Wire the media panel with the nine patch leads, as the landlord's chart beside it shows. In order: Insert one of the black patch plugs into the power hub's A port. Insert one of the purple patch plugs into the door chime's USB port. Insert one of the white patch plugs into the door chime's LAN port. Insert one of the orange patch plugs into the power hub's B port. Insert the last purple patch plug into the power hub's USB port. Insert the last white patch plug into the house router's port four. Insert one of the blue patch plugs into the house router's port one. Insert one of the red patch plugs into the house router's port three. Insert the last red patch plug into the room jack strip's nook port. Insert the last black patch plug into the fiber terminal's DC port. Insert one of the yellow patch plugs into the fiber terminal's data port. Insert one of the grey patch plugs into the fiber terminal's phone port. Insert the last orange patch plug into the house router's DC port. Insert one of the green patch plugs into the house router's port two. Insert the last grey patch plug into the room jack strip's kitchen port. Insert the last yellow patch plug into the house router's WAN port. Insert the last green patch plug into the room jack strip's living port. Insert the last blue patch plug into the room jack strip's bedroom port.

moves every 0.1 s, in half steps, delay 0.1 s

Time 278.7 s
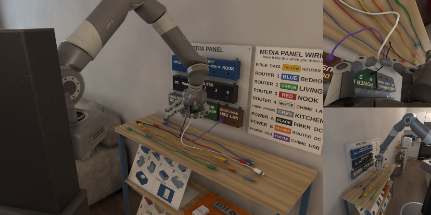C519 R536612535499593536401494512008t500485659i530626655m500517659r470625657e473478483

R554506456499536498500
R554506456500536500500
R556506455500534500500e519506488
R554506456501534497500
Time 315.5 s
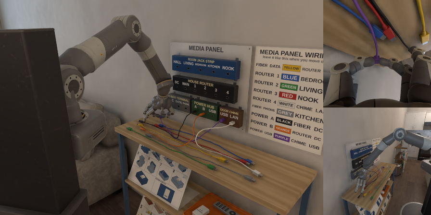C519 R495637604490588547401489500010t500482658i530599674m500515660r470598675e465507510

Ri500514491r500514491
Ri500514490r500514490
Ri500513490r500514490
Ri500511491r500510492
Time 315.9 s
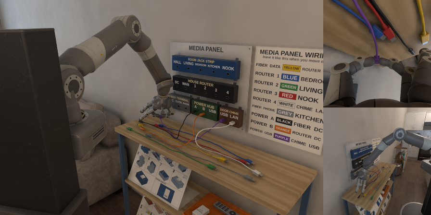C519 R495637604490588547401489500010t500482658i530618662m500515660r470617663e465507510

Rr500507494
hold
hold
R503464480500504500500
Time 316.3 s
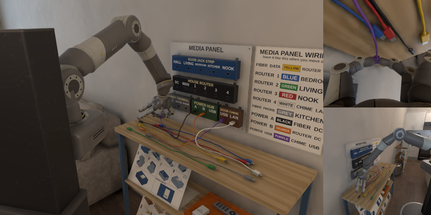C519 R495637604490588547401489500010t500482658i530626656m500515660r470624658e465507510

R509432458500508500500
R530430439500514500500
R550454429498520501500
R562468427498522501500
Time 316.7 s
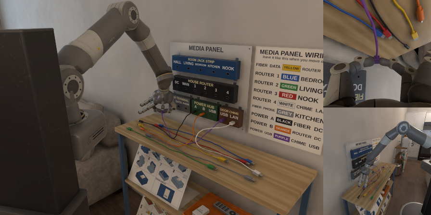C519 R500625594495588548401490508010t500482658i530626656m500515660r470624657e464495504

R563470424498522501500
R562472422498522501500e516462457
R563474424498522501500e516466457
R563480424498522501500e513472463
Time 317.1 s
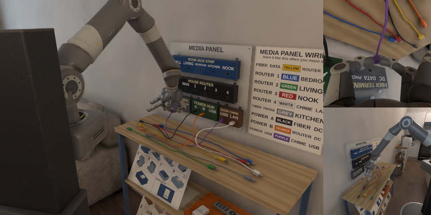C519 R514618577503588548404489525010t500482658i530626656m500515660r470624657e468486495

R562484422498522501500e513476467
R564490422498524501500e516480468
R567494423498524501500e517484468
R566498421498524501500
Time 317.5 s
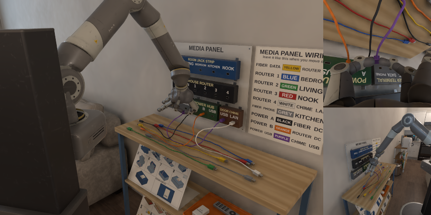C519 R528615560511588546410489542010t500482658i530626656m500515660r470624657e471480487

R565498424497522499500
R569500428497522499500
R573504440498522501500
R568510476500516500500
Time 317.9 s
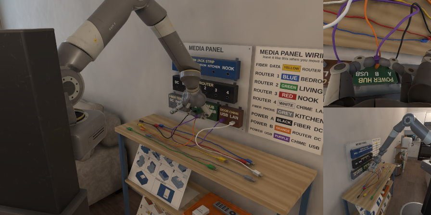C519 R544615544518589542419490557010t500482658i530626656m500515660r470624657e475479481

R557514510
R533514519
R513506512
R504498505500502500500
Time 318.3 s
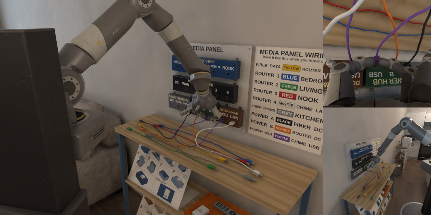C519 R554618545520589541421489561010t500482658i530626656m500515660r470624657e480484484

hold
hold
hold
hold
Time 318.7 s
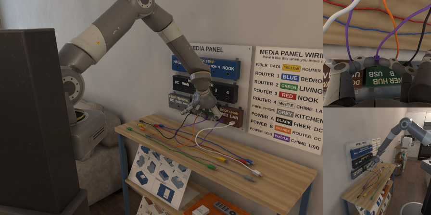C519 R554617545520589541422489562010t500482658i530626656m500515660r470624657e479485485

R500500500
hold
hold
R508494503
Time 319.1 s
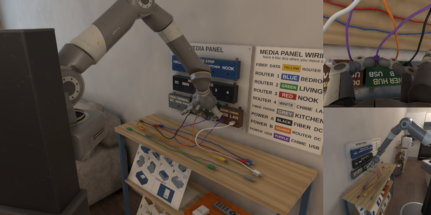C519 R555617545520589541422489562010t500482658i530626656m500515660r470624657e479485485

R514492509
R515496511
R509502512
R508504510
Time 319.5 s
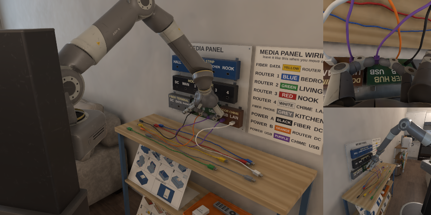C519 R557617547520589541422489562010t500482658i530626656m500515660r470624657e479486486

R506504510
R508502510
R510498509
hold
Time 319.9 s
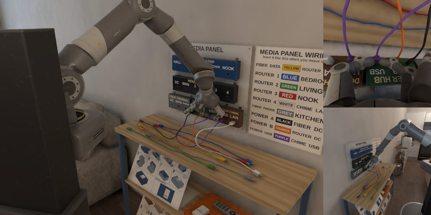C519 R559617549520589541422489562010t500482657i530626656m500515660r470624657e480489488

hold
hold
Rt500504498m500494497
R500502500t500500501m500499500r500501500
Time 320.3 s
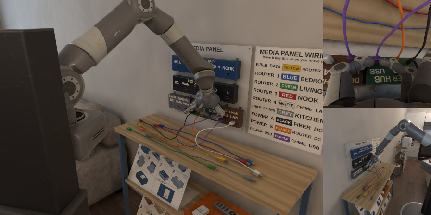C519 R559617549520589541422489561010t500482657i530626656m500515660r470624657e480489488

R493506498499502496500t500498500m500501500
R486510497496506495500t500497500m500502500
R484512498493508494500t500496499m500503499
R489512498494506496500t500498500m500504500
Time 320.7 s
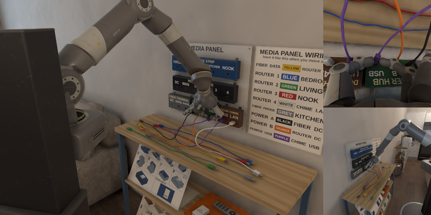C519 R557619548524589539424493564014t500479658i530626656m500517660r470624658e478488489

R495508498i500499501e494500507
R499502498e500500500
R499500498499500498500e499498498
hold
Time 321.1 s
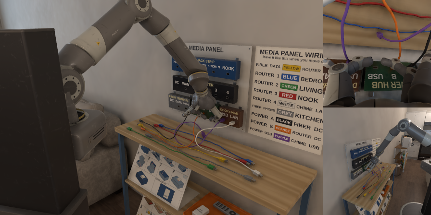C519 R556620548526590536425495566019t500478658i530625656m500520660r470624658e476488491

hold
hold
hold
hold
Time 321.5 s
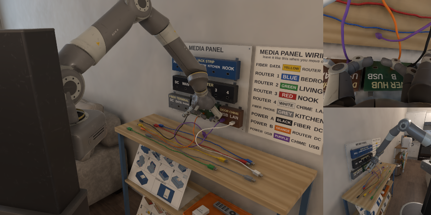C519 R556620548526589536425496566019t500478658i530625656m500520660r470624658e476488491

R490474495499502503500t500501500m500499500
R480450488500506504500
R468454483499516509500t500501500
R460476481498524516500
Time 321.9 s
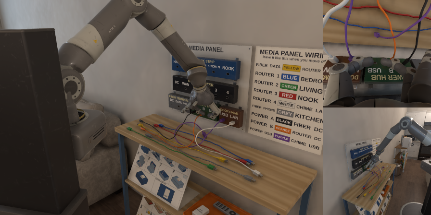C519 R553613546525590535427494568018t500478658i530625657m500519660r470624658e472484490

R460488485498526518500
R460494485500528517500
R462496489502528516500
R466504496502528516500
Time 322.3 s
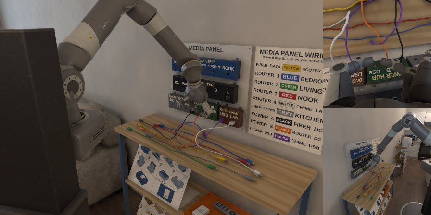C519 R544611542520593531444485582017t500479658i530625657m500519660r470624658e464480492

R470512505503528514500
R471518509505528513500e493504509
R474518510505528513500e497506508
R476516511504528511500e495506508
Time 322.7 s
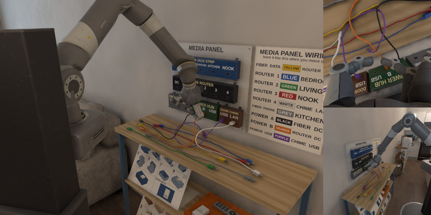C519 R537613543517594530465477591017t500479658i530625657m500519660r470624658e461480494

R482512509505520507500e496504506
R489506504504510505500
R494504502501506504500
R498502501
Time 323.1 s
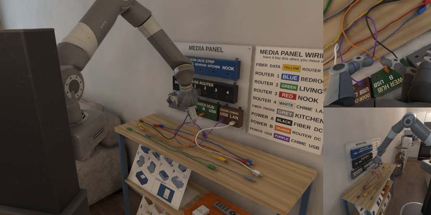C519 R534616545516594530479473594017t500479658i530625657m500519660r470624658e460480495

hold
hold
hold
hold
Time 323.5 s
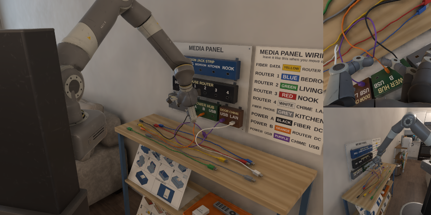C519 R534616545516594530480473594017t500479658i530625657m500519660r470624658e460481495

hold
R500516500
R500532500
R500536500
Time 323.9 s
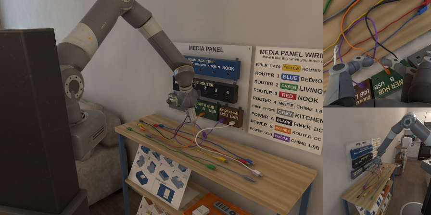C519 R534618545516594530480473594017t500479658i530625657m500519660r470624658e460481496

R500532500
R500522500
R500512500
R500504500
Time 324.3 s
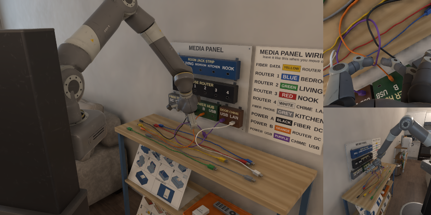C519 R534625545516594530480473594017t500479658i530625657m500519660r470624658e463485497

R500502500
hold
hold
hold
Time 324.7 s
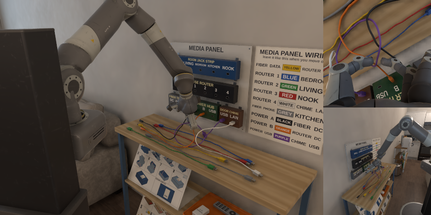C519 R534625545516594530480473594017t500479658i530625657m500519660r470624658e464486497

hold
Rt500504500m500496500
Rm500495500
Rt500504500m500495500
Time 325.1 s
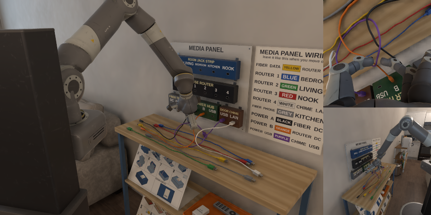C519 R534625545516594530480473594014t500480658i530625657m500517660r470624658e464485497

Rt500504500m500495500
Rm500495500
Rt500504500m500495500
Rt500504500m500495500
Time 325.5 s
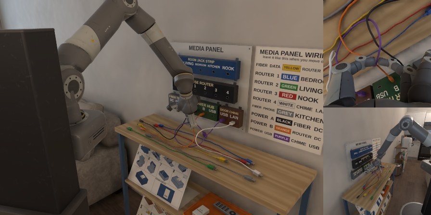C519 R534625545516594530480473594004t500484658i530625657m500511660r470624658e464485497

Rt500504500m500495500
Rt500505499m500494499
Rt500503498i500499501m500494497
Rt500508495i500496504m500487492r500497503
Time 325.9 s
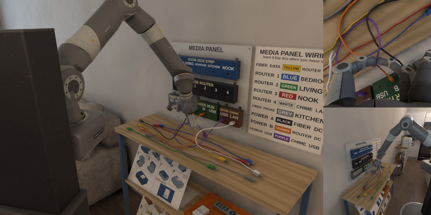C519 R534625545516594530480473594000t500486659i530625657m500509662r470624658e464485497

Rt500512492i500492507m500481487r500493506
Rt500513492i500491507m500480487r500490508
Ri500492507r500492507
Ri500492506r500492506
